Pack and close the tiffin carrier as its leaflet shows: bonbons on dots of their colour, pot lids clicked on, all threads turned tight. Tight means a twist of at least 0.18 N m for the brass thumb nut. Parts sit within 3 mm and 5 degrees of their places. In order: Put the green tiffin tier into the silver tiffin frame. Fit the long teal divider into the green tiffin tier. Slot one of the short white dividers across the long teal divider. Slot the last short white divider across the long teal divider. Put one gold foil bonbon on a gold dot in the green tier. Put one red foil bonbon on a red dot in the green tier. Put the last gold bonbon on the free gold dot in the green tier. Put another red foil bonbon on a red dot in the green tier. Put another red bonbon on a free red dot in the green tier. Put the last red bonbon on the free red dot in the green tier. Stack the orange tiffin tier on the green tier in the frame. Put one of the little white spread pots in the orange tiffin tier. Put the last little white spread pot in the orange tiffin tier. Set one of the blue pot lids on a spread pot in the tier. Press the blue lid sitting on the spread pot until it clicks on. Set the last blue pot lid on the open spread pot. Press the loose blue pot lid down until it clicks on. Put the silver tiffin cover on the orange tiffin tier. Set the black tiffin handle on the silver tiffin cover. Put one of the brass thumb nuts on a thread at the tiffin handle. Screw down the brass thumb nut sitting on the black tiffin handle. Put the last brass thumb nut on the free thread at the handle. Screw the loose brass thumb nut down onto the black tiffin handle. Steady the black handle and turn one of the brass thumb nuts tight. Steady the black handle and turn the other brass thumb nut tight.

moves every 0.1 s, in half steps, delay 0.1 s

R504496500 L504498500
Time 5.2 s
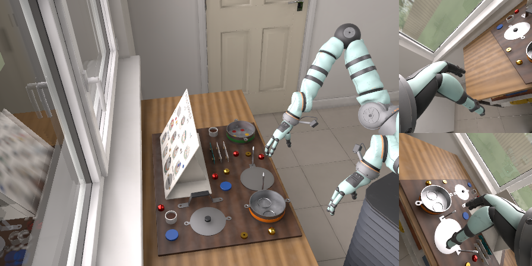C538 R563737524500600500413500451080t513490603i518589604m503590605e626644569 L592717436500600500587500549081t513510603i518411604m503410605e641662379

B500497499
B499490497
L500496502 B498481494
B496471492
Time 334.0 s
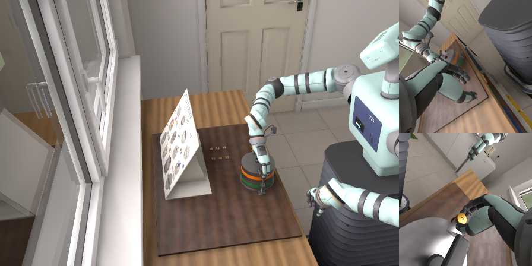C538 R547758516500600501492501400019t512524604i520556605m506555604e572715607 L583749459500600500521500402030t513482605i520440605m505439605e639685390

R504496500498608500500t502507499e503498508
R504498500500608500500
R502496500500608502500
R502496498500608502500
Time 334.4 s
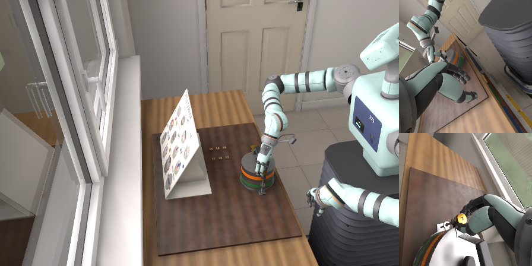C538 R548758516501600501429501429019t512524604i519556605m506555604e572714608 L583749459500600500521500402030t513482605i520440605m505439605e639685390

R502496498500610502500
R500496500502606502500t503508498m499497500
R500496498502588502500
R500496498502562502500t503506499i500498500m500498500
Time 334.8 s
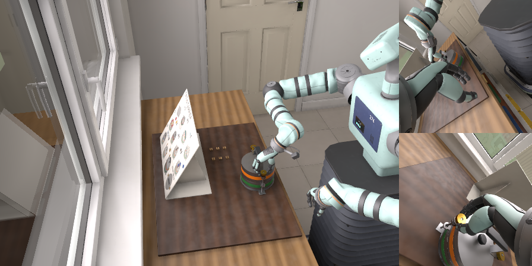C538 R548758516501600499400501508019t511523604i519556605m505554605e567713589 L583749459500600500521500402030t513482605i520440605m505439605e638685390

R500496500502512502500t501502500i500499500m501500500
R500498502502462500500t500499500i500501500m501501499
R500498504502424500500t500499500i500502500m500502499
R502498504502402500500t500498500i500503500
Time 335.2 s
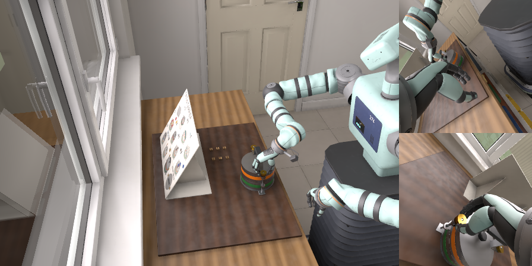C538 R547758515501600500400501497021t512522604i519556605m506555605e567713590 L583749459500600500521500402030t513482605i520440605m505439605e638685390

R502498502500392500500m500502500
R502496502498390500500
R502496504498390500500i500499500
R502498502500392500500t500498500i501500500m500502500
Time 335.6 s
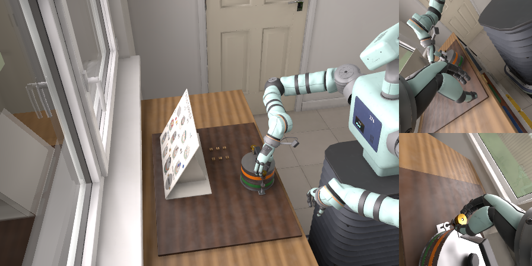C538 R548758516500600501432501426025t512521604i519559605m506557604e571716605 L583749459500600500521500402030t513482605i520440605m505439605e639685390

R500498502500392500500i500501500m500501500
R498496502498392498500t501498500i500501500
R500496500498392498500t501499500m500501501
R502496500500392498500i500501500
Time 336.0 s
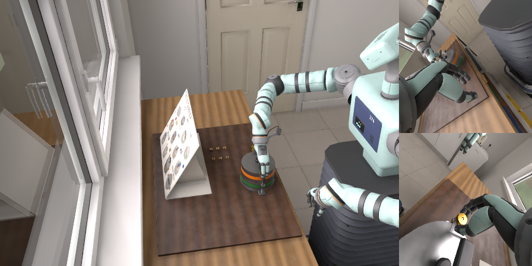C538 R547758516499600501507501400027t512519604i520559605m506559604e572714607 L583749459500600500521500402030t513482605i520440605m505439605e639685390

R502496500500390500500
R502496500500394500500t500503500i500499500m500498500
R504496500500412500500t500505500i500496500m500495500
R504496502500434500500
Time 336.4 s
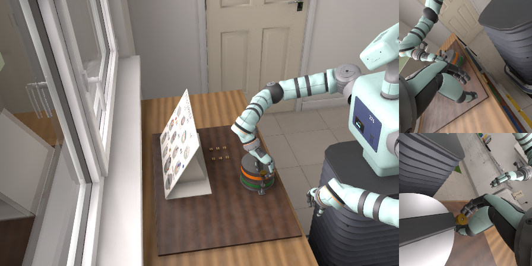C538 R547758515500600499576500435026t512520604i520559605m506559605e567714592 L583749459500600500521500402030t513482605i520440605m505439605e639685390

R502498504502464500500t500504500i500496500m500496500
R502498504502488502500t500501500i500501500m500499500
Rt500505499i500499500m500498499
Rt501509497i500498499m500496498
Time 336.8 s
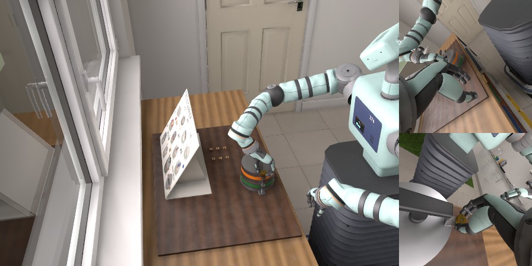C538 R547758516500600500589500454021t513522605i520557605m506556605e566712584 L583749459500600500521500402030t513482605i520440605m505439605e639685390

R502498502500504500500
R502498502500526500500t501509498i500496499m500494498
R502496502500552500500
R502496502500578500500i499497500
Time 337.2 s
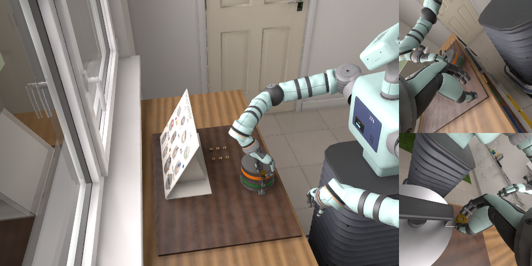C538 R547758516500600500578500438019t513524604i520555605m506555605e567713589 L583749459500600500521500402030t513482605i520440605m505439605e639685390

R502498504500598500500i499498500
R502498504498606500500
R500498502498608502500
R500498502500608500500e516490553
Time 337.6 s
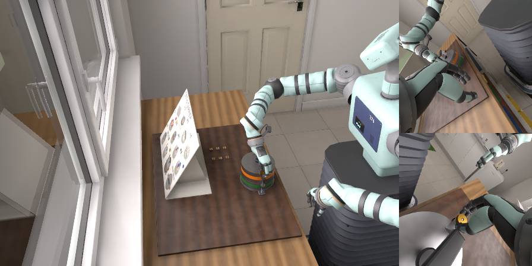C538 R547758516500600501522501403019t513524604i520555605m506556605e570714602 L583749459500600500521500402030t513482605i520440605m505439605e639685390

R502498502498608500500
R502498502498608500500
R502498502500608500500
R500498502500608500500
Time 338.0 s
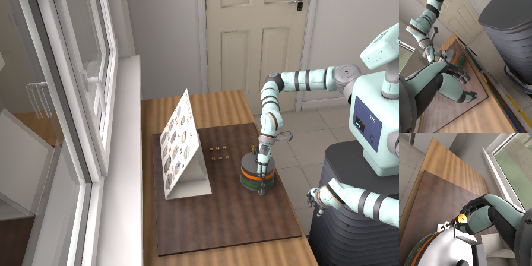C538 R548758516501600500436501423019t513524604i520556605m506556605e571712607 L583749459500600500521500402030t513482605i520440605m505439605e639685390

R500498502500608502500
R500496502502608502500
R500496502502606502500
R500498502502588502500
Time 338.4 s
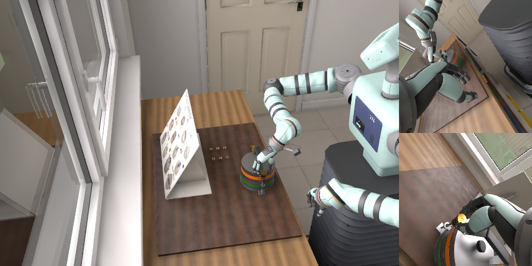C538 R548758516501600499401501483019t513524604i520556605m506556605e568712597 L583749459500600500521500402030t513482605i520440605m505439605e638685390

R500498502502566502500t500506498m499496498
R500498504502538500500t500502500i500499500m500499500
R502498502502506500500t501500500i500501500m500501500
R502500502502456500500t501499500i500502500m500502500
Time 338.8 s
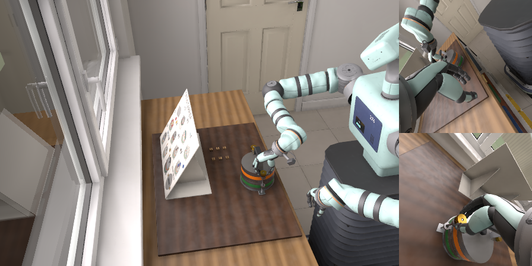C538 R547758515500600500402500522020t513523605i520555605m506556605e565708585 L583749459500600500521500402030t513482605i520440605m505439605e638685390

R502500504500412500500t501499500i500503500m500502500
R502498504498394500500t500498500i500503500m500503500
R502496504500390500500t499497500
R502496502500388500500
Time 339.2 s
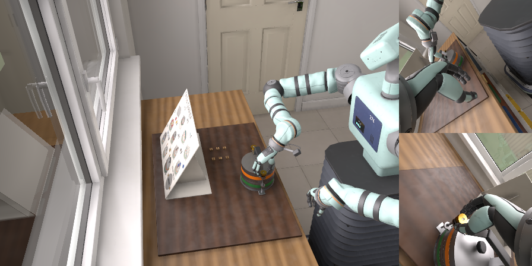C538 R548758516501600501408501461024t514521605i520558605m506559605e569714597 L583749459500600500521500402030t513482605i520440605m505439605e638685390

R500496500498388500500i500501500m500501500
R500496502496388500500
R500496502496388500500i500501500
R498496500498390500500
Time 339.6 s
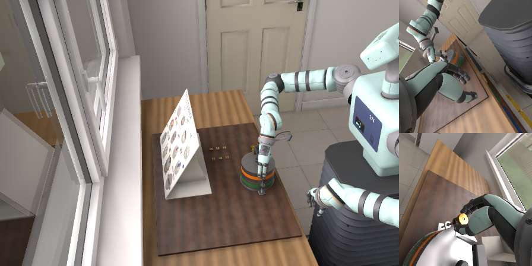C538 R548758516500600502467501406028t513519605i520559605m506560605e572713609 L583749459500600500521500402030t513482605i520440605m505439605e639685390

R500494500498390498500
R502494500498390498500
R502496500498390500500t500503500i500498500m500497500
R502496500500390500500t500505500i500496500m500495500
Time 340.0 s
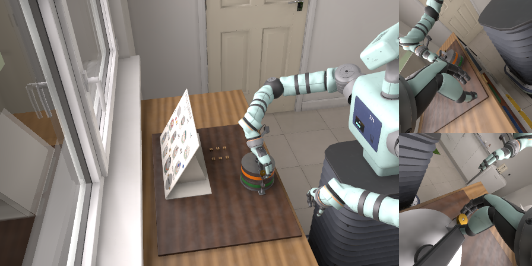C538 R547758516500600500556500417028t513519605i520560605m506560605e568713596 L583749459500600500521500402030t513482605i520440605m505439605e639685390

R502496500500402500500t500505500i500496500m500495500
R502496500500462500500t499504500i500496500m500496500
R502496502502526502500t500503499i500500499m500499499
R504498506502574502500t500507498i500499500m499498499
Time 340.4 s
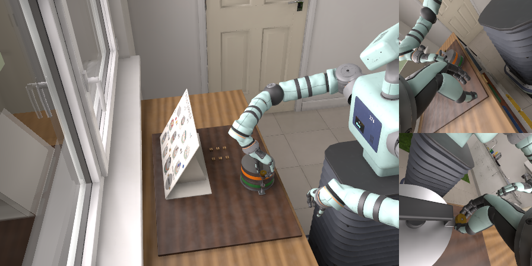C538 R547758515500600500582500442021t513522605i520556605m506555605e566712586 L583749459500600500521500402030t513482605i520440605m505439605e639685390

R502498506500598500500t501508498i500499500
R502496504498606500500t502509498i500498500m500497499
R504496502500610500500t503508498i499497499
R504496500500610500500t503509498i499495499m500495498
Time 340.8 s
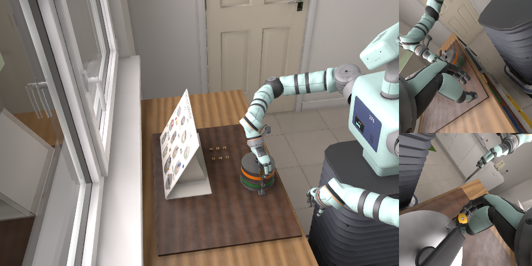C538 R547758516500600501523501403019t511524604i520556605m505555605e569713602 L583749459500600500521500402030t513482605i520440605m505439605e639685390

R504496500498608502500e508486529
R504496500498608502500
R504496500498608500500
R502496500498610500500
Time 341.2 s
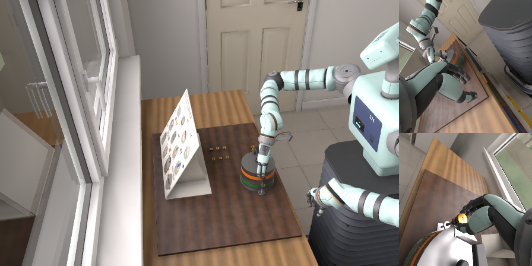C538 R547758516500600501445501416019t512524604i520556605m505555605e571710609 L583749459500600500521500402030t513482605i520440605m505439605e639685390

R502496500500610502500
R502496500500610502500
R502496500500606502500
R502496500502588504500
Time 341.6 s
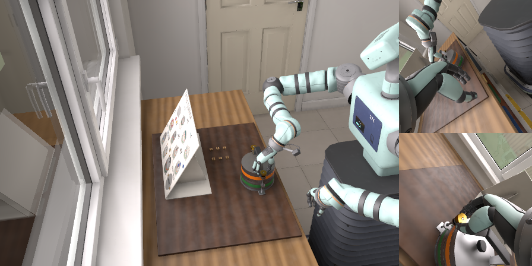C538 R548758516502600500401502483018t512524604i520556605m505555605e568711597 L583749459500600500521500402030t513482605i520440605m505439605e639685390

R500494500502566504500
R500494500500538502500
hold
hold
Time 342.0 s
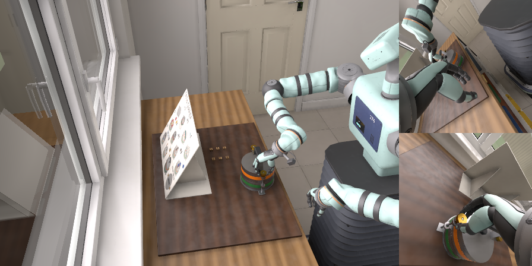C538 R548758516501600500403501523018t512524604i520555605m505554605e565707585 L583749459500600500521500402030t513482605i520440605m505439605e638685390

hold
Rt502507499i500497499m500497500
R498496500500494502500t501502500i500499500m500499500
R498496500500454500500t500499500i500501500m500501500
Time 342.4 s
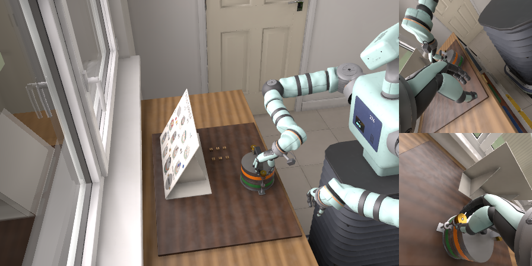C538 R548758516500600500403500523019t512523605i520555605m505554605e565706584 L583749459500600500521500402030t513482605i520440605m505439605e639685390

R500496500500412500500i500502500
R500498502500394500500t500499499i500503500m500502499
R502498504498392500500t500498500i500503500m500502500
R502496504498390500500t500497500i500503500m500503500
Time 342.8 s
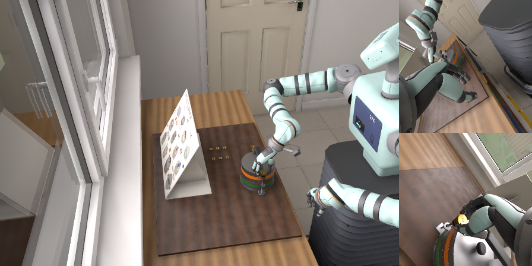C538 R547758515501600501413501451024t512520604i520558605m505557604e569713601 L583749459500600500521500402030t513482605i520440605m505439605e639685390

R502496502498388500500
R500496502498390500500
R498496502498390500500m500501500
R500496500498390498500m500501500
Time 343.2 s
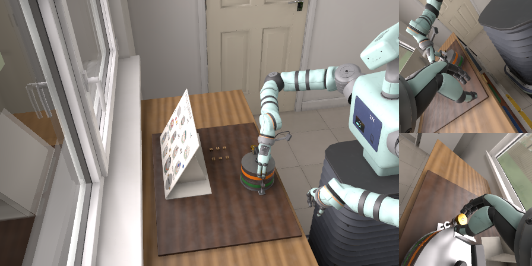C538 R547758516499600502477501403028t512518605i520560605m505559605e571711608 L583749459500600500521500402030t513482605i520440605m505439605e639685390

R502496500498390498500
R502496500498390498500
R502496500498390500500t501504500i500498500m500498500
R502496500500390500500t501506500i500495500m500496500
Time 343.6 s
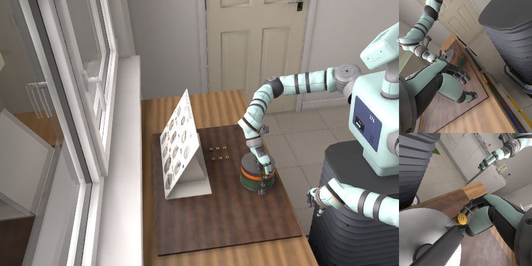C538 R547758516500600500547500412029t512518605i520560605m505560605e569712600 L583749459500600500521500402030t513482605i520440605m505439605e639685390

R502496500500402500500
R502496500500460500500t500504500i500495500m500496500
R502496502502528502500t500503499i500499499m500501500
R504498506502574502500t500507498i499497499m500499499
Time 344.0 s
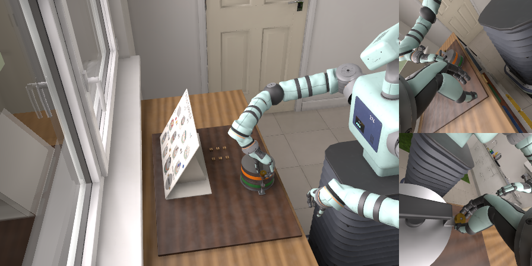C538 R547758515500600500578500438021t513522605i520556606m505555605e567712588 L583749459500600500521501402030t513482605i520440605m505439605e639685390

R502498506500598500500t500508497
R502498504500606500500t502508497m500498499
R504498502500608500500t503507498i500497499
R504496500498608502500t503507499i500495499m500497500
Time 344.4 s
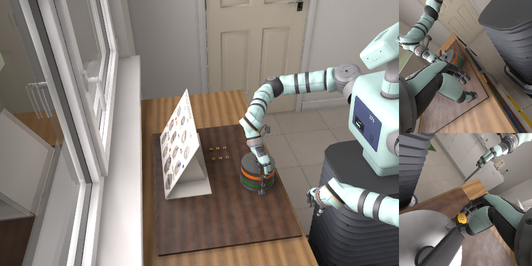C538 R547758516500600501523501403018t511525603i520557605m505555604e569712601 L583749459500600500521500402030t513482605i520440605m505439605e639685390

R504496500498608502500
R504498500498608500500
R504496500498608500500t503509498
R504496498498610500500
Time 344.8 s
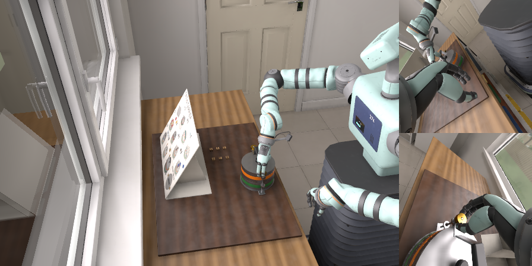C538 R547758516501600501437501422018t511524604i520556605m505554605e570708607 L583749459500600500521500402030t513482605i520440605m505439605e639685390

R502496498500610502500
R502496498500610502500
R500496498500606502500
R500496498502588504500
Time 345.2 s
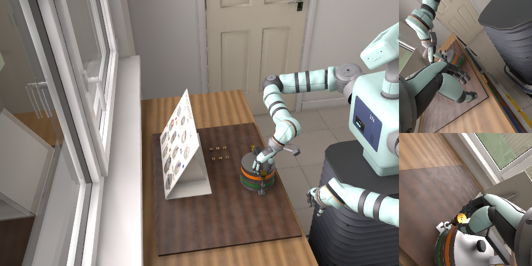C538 R548758516501600500401501483018t511524604i520555605m505554605e567708597 L583749459500600500521500402030t513482605i520440605m505439605e638685390

R500496498502562504500t503507498i499497499
R500496498500512502500t501502500i500499500m500499500
R500496500500464500500t501500500i500501500m500501500
R500496502500426500500t501499500i500502500m500502500
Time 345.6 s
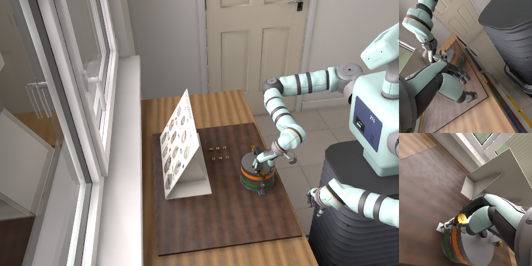C538 R547758515501600500400501505020t511523604i520556605m505555605e566707589 L583749459500600500521500402030t513482605i520440605m505439605e638685390

R502496502500402500500t500499500i500502500m500502500
R502496502500392502500t500498500i500503500m500503500
R502498502498390502500t499497500m500503500
R502498502498390500500m500502500
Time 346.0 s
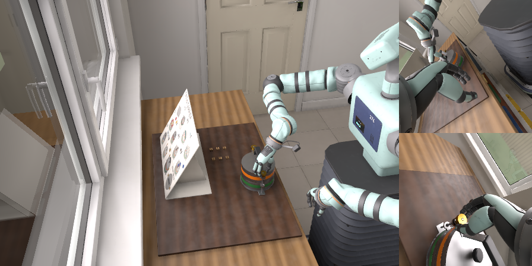C538 R548758515500600501425501433025t512521605i520559605m505558605e570710605 L583749459500600500521500402030t513482605i520440605m505439605e639685390

R500498502498392498500t500498500
R498496502498392498500m500501500
R498494502498392500500t501499500
R500494500498392500500
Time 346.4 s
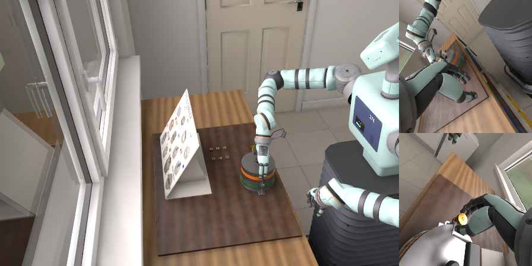C538 R547758516500600501487501401028t511519604i520560605m505559605e571708608 L583749459500600500521500402030t513482605i520440605m505439605e639685390

R502496500498392498500
R502496500500392498500t501500500
R504498500500394500500t501503500i500497500m500498500
R504498500500410500500t501505500i500495500m500495500
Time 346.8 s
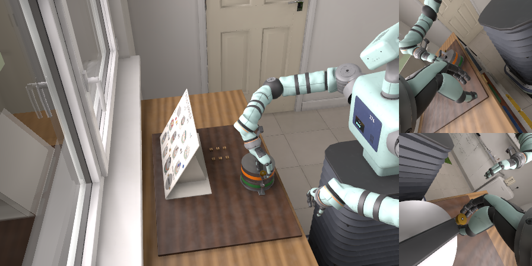C538 R547758515500600500563500422028t512519604i520560605m505560605e568711596 L583749459500600500521500402030t513482605i520440605m505439605e639685390

R502496502500434502500t500505500
R502496504500464502500t500504500i500496500m500496500
Rt500503499i499499499m500500499
Rt500507498i499497499m500499499
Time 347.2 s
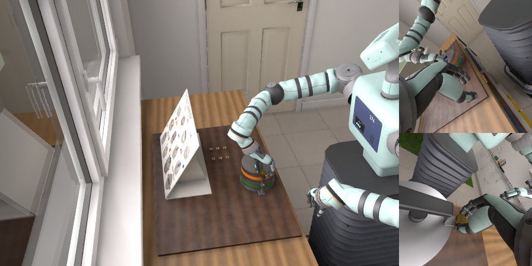C538 R547758515500600499589499454020t513522605i520555605m505556605e566710583 L583749459500600500521500402030t513482605i520440605m505439605e639685390

Rt500508498m500498499
R502498502500504500500i500496499m500496499
R502496500500524500500t501507498
R502496502502550500500t501508498
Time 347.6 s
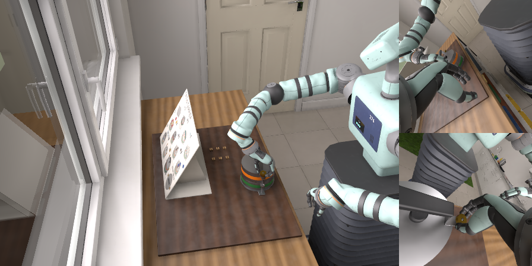C538 R547758515500600499587499451019t513523604i520555605m505556605e566710584 L583749459500600500521500402030t513482605i520440605m505439605e639685390

R502498502500578500500i499496499m500496499
R502498502500598502500
R502496504500606502500
R502498502498608500500
